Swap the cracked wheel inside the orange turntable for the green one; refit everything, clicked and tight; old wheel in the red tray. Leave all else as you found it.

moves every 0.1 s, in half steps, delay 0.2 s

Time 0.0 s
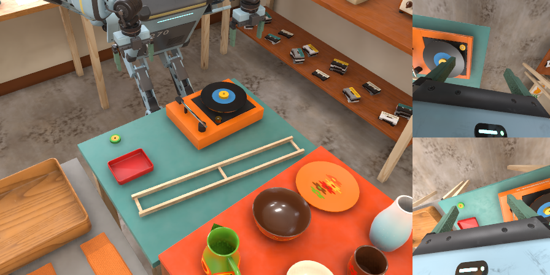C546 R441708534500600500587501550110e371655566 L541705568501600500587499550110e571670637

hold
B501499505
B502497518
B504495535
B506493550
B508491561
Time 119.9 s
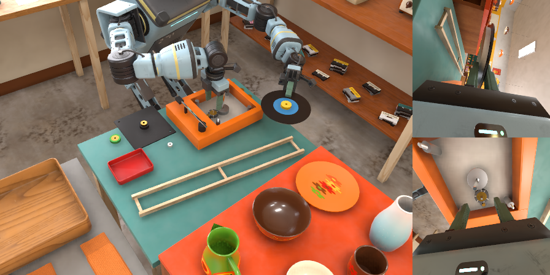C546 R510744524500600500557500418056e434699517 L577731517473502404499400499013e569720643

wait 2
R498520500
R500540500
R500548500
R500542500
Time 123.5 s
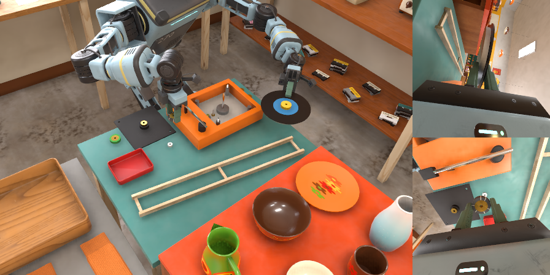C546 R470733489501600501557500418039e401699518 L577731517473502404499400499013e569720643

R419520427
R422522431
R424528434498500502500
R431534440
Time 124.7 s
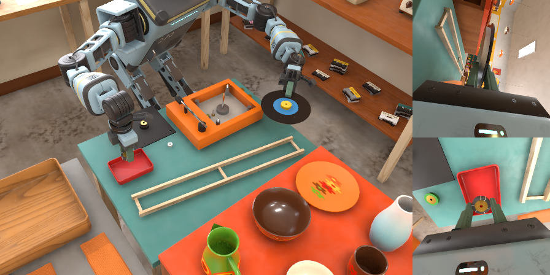C546 R438746460500600500557500418039e392705520 L577731517473502404499400499013e569720643

R502498502
hold
hold
R500500500
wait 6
R502526502
R506554501e494508501
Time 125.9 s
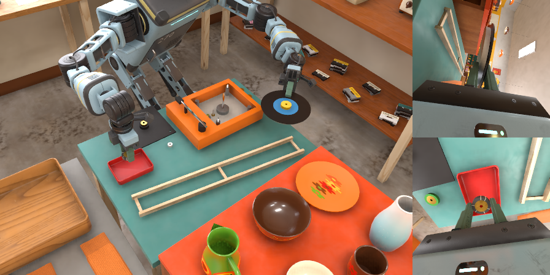C546 R439746461500600500557500418039e392705520 L577731517473502404499400499013e569720643

R506560501
R504554502
R502540502
R500526502
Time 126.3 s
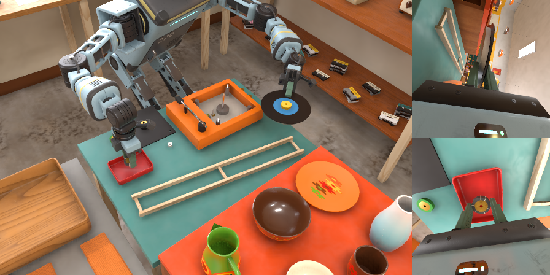C546 R440757461500600500557500418039e391707520 L577731517473502404499400499013e569720643

R500512500
hold
hold
R498502500500500500512
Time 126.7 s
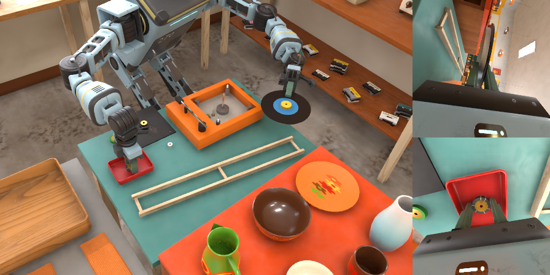C546 R440762461500600500557500418039e391708520 L577731517473502404499400499013e569720643

hold
hold
hold
hold
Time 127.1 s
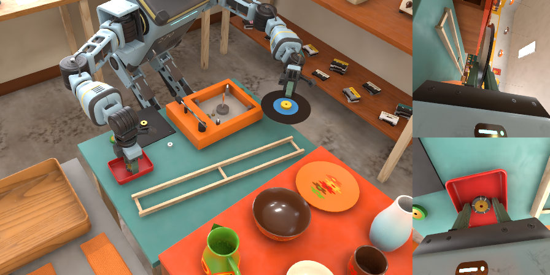C546 R440762461500600500557500418051e391708520 L577731517473502404499400499013e569720643

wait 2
R500476500
R500454502
R497442508
R490442519500500500503
R473448545
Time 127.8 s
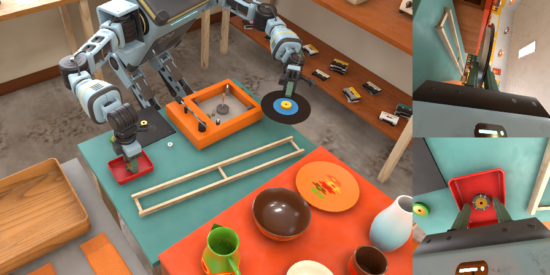C546 R440757461500600500557500418051e391707520 L577731517473502404499400499013e569720643

R458458571
R452472586
R450484590
R450500588
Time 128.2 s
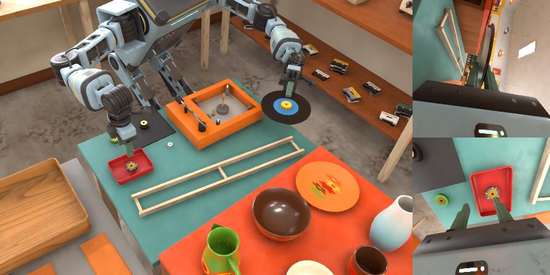C546 R435746470500600500557500418054e382706524 L577731517473502404499400499013e569720643

R455514580502500500503
R467526560
R480530537
R490522517
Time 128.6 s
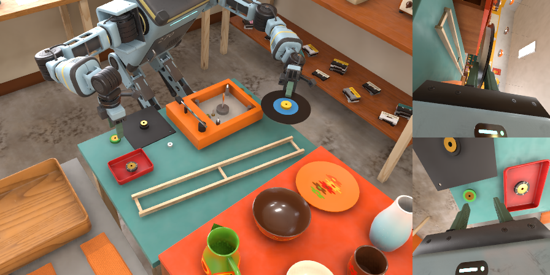C546 R424746489500600499557499418055e366709535 L577731517473502404499400499013e569720643

hold
hold
hold
hold
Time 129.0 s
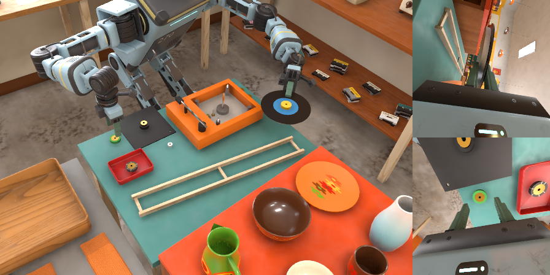C546 R422750494500600500557500418057e362710539 L577731517473502404499400499013e569720643

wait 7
R496522502e494510505 Le500504498
R494542505
R494548505
R496544502
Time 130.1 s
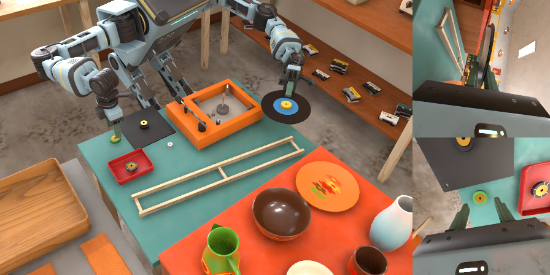C546 R421753494500600500557500418057e361711539 L577731517473502404499400499013e569720643

R498534500
R498524500
R498512502
hold
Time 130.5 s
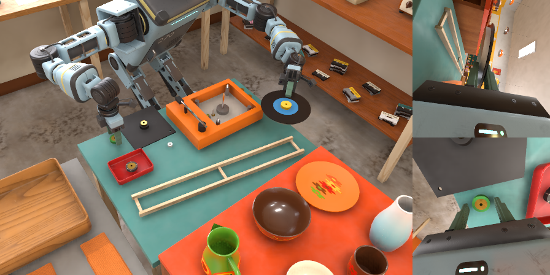C546 R421762494500600500557500418057e360712541 L577731517473502404499400499013e569720643

R500500500
R500500500500500500460
R500500500500500500460
R500500500500500500460
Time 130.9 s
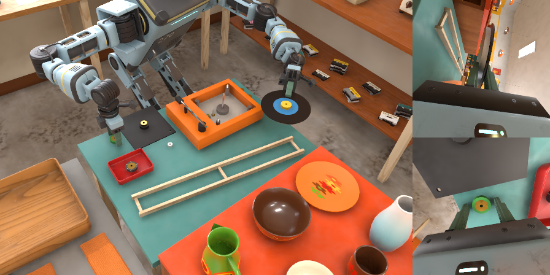C546 R421763494500600500557500418056e360712541 L577731517473502404499400499013e569720643

R500500500500500500462
hold
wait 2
R515476506
R536452512
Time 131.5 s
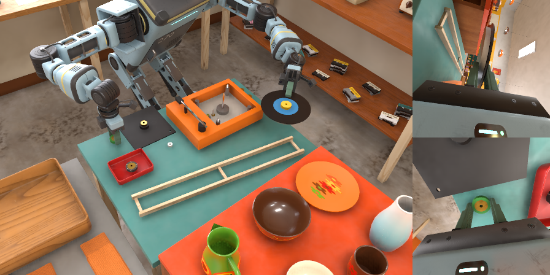C546 R421763494500600500557500418038e360712541 L577731517473502404499400499013e569720643

R559442519
R575444526
R584448529
R586450530
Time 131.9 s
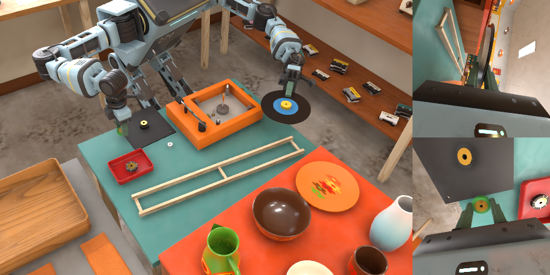C546 R432752498500600500557500418038e366710535 L577731517473502404499400499013e569720643

R588454532
R590458532e568474460 Le500504498
R590462530500500498500e572472463
R592462532e579472467
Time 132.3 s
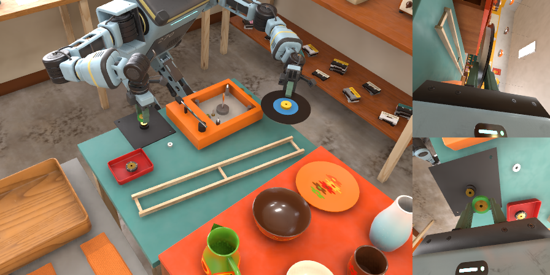C546 R449743504500600500557500418038e377707527 L577731517473502404499400499013e569720643

R592468532e583472470
R592470532e584472476
R594474533e588468482
R594476533
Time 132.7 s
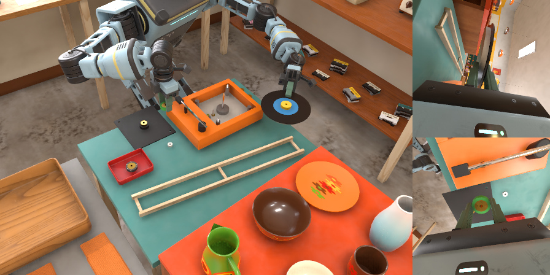C546 R469735510500600500557500418038e393701520 L577731517473502404499400499013e569720643

R596480533
R596490533
R594502533
R590514532
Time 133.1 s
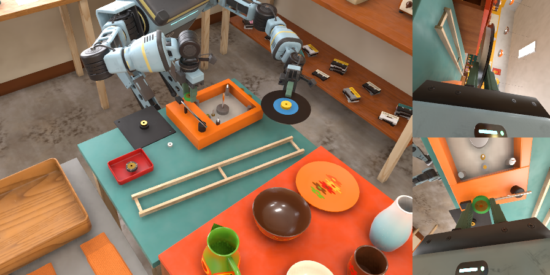C546 R490730517500600500557500418038e414695517 L577731517473502404499400499013e569720643

R569536524
R548556517
R523566507e514522498
R506564503e498522496
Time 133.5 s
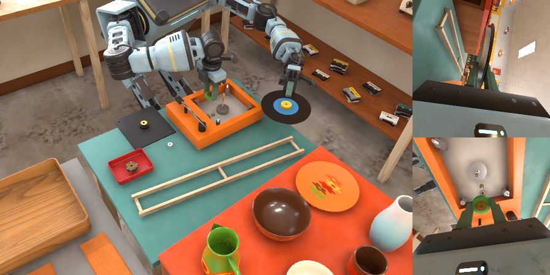C546 R509737524500600500557500418038e434696517 L577731517473502404499400499013e569720643

R500552502e498518496
R498536500
R500516500
hold
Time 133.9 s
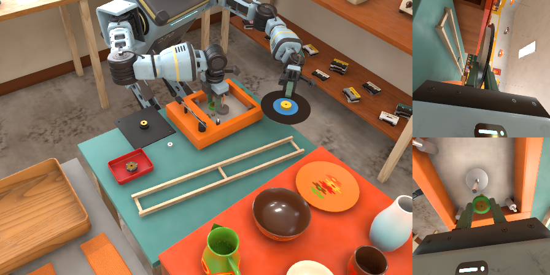C546 R510749524500600500557500418038e434700517 L577731517473502404499400499013e569720643

hold
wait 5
R500502498
R500504498
R498508500
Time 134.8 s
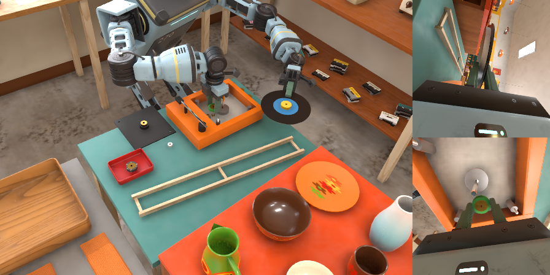C546 R510750524500600500557500418038e434700517 L577731517473502404499400499013e569720643

R498510500
R500512500
R500512500
R498510500
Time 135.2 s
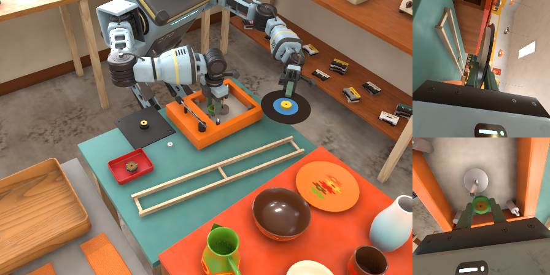C546 R510751524501600500557499418038e434701517 L577731517473502404499400499013e569720643

R498510500
R498512500
R498512500
R498510500
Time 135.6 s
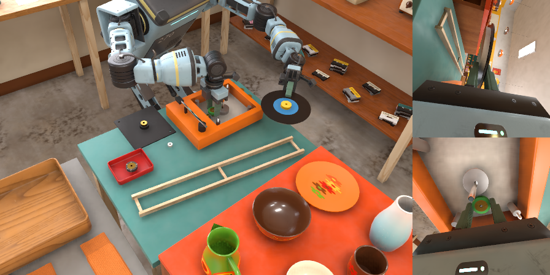C546 R510754524501600500557499418038e434702517 L577731517473502404499400499013e569720643

R498510500
R498510500
R498508500
hold
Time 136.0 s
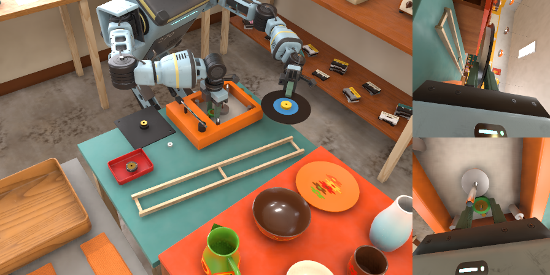C546 R510757524501600500557500418038e433703516 L577731517473502404499400499013e569720643

hold
R498502500500500500513
hold
hold
hold
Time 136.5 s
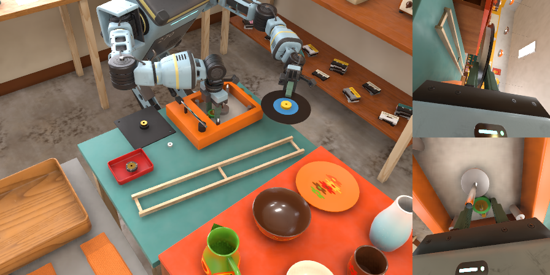C546 R510757524501600500557500418051e433704516 L577731517473502404499400499013e569720643

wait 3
R500478502
R500456502
R500446500
R498444498500500500497
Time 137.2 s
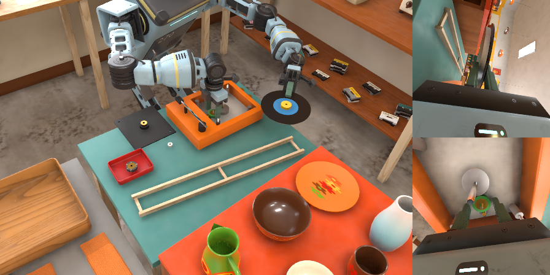C546 R510753524501600500557499418051e433702517 L577731517473502404499400499013e569720643

R491440491
R480434482502500500493
R459440462
R441452446500500502492e449482498
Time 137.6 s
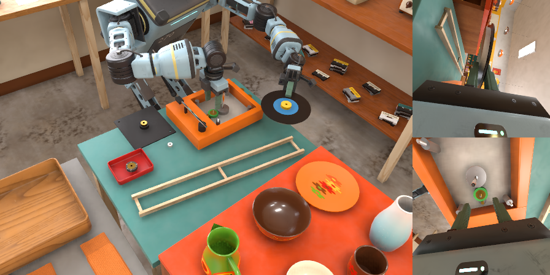C546 R508740522501600500557500418049e432697517 L577731517473501404499400499013e569720643

R430468436e439486499
R426480434500500500497
R424494432
R428504432498500500497
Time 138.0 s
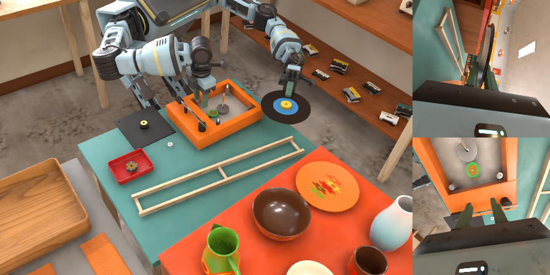C546 R493732509500600501557500418038e419695517 L577732517473502404500400498013e569720643

R428522434
R432534437
R439554447
R451566457e458522505
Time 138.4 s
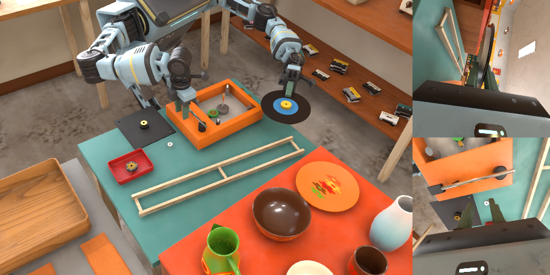C546 R480735496501600500557500418035e410698517 L577731517473502404499400499013e569720643

R469562473
R486548487
R496530496
R500508500
